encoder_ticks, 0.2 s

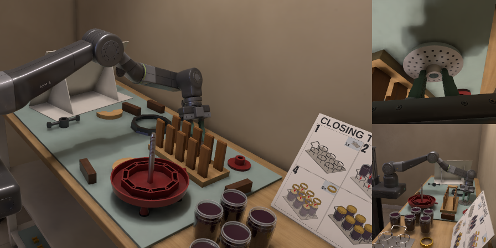R joints -2 81 27 -28 83 -66, 789 -133 36, -13 -48 -87, 96 -26 0, 27. Torso joints 520. Base. Camera -44 -929 600, 63 66 -40, 75 -66 10
2021,2966,2355,1724,2990,1296,27,520,0,0,2048

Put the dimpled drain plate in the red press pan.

2021,2957,2357,1725,2997,1293,17,520,0,0,2048
